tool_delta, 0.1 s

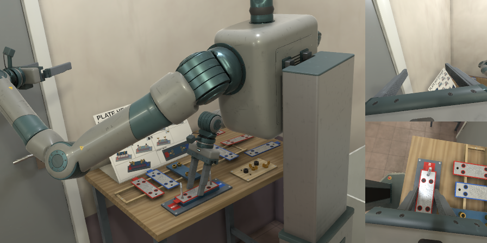R -31 826 1373, -29 93 -22, -59 1 81, 55. L -489 328 1440, 36 7 93, 93 -1 -36, 128. Base. Camera 864, -4 37 93, 100 9 0

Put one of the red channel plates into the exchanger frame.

R500501499500500500513 L474516513504493496460 B500500500
